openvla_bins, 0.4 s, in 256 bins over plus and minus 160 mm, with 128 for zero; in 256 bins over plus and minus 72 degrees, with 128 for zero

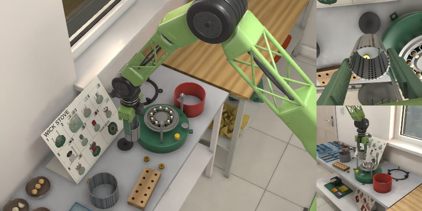R -98 75 1660, -1 66 75, 35 -70 62, 60. Base. Camera 1445, 0 -66 -75

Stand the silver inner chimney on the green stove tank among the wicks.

179 81 138 128 128 128 127 128 128 128
